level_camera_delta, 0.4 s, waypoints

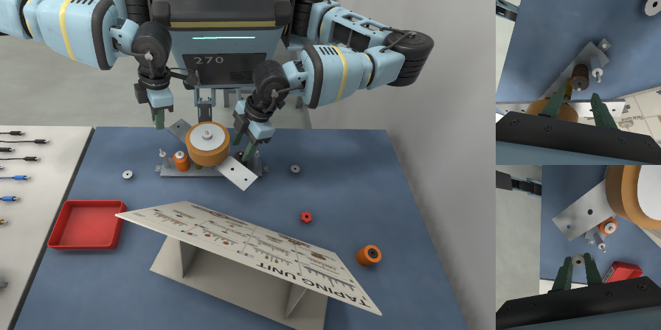R -223 506 458, -19 98 -10, 48 0 -88, 22. L 2 545 401, -28 95 -15, 48 0 -87, 49. Base. Camera 652, 3 84 54, 100 -4 0

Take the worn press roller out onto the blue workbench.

R500500500500500500478 L500547499500500500500 B500500500
